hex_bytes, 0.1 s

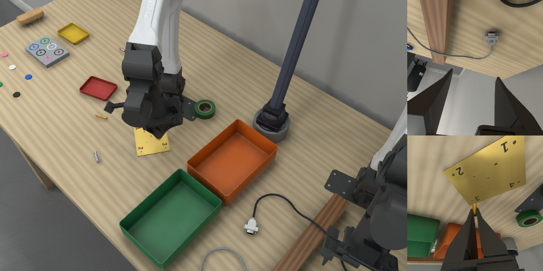R -126 802 611, 30 95 -1, 5 0 100, 7. L 263 730 229, -33 81 -48, 85 3 -53, 75. Camera 856, 0 80 60, 100 1 0

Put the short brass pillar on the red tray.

91E82977D88280194CF97800800800800800800000
